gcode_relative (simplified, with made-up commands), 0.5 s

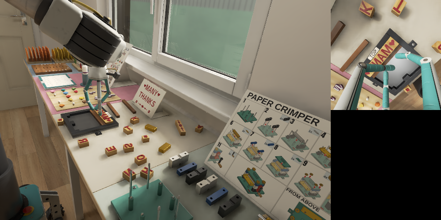R 434 -41 61, 0 0 -100, -99 -16 0, 49, tips 0 22 185, 31 18 199, -31 18 200. Base. Camera 140 -860 495, 56 70 -44, 80 -59 9

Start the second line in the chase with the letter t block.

G91 G1 X40.7 Y-94.7 Z1.5 A0.0 B-0.2 C53.4 S49.2
